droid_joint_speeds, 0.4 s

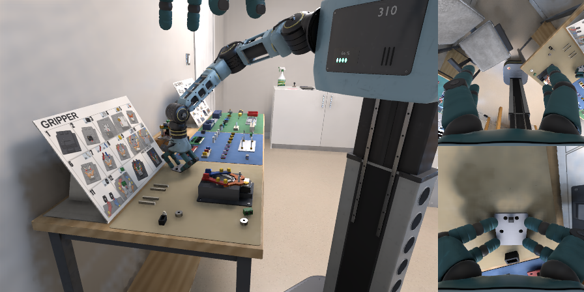R joints 44 75 -81 83 -98 53 -109, 386 -483 -4, 0 0 -100, 48 -88 0, 34, tips 19 -25 109, 19 26 110, -19 26 110, -19 -25 110. L joints 113 10 -92 49 -74 106 -49, 563 87 448, 0 0 -100, 0 -100 0, 112, tips 19 66 131, 19 -66 131, -19 -66 131, -19 66 131. Torso joints 785. Base. Camera 695 350 401, -47 -82 -33, -87 50 0

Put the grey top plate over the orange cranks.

[0.12, 0.26, 0.10, 0.38, 0.00, 0.23, 0.14, 0.83, 0.000, 0.000, 0.000, 0.000, 0.000, 0.000, 0.000, 0.000, 0.000, 0.000, 0.000, 0.000, 0.00, 0.01, 0.00, 0.02, 0.00, 0.00, 0.00, 0.00, 0.000, 0.000, 0.000, 0.000, 0.000, 0.000, 0.000, 0.000, 0.000, 0.000, 0.000, 0.000, 0.000, 0.000, 0.000, 0.000]
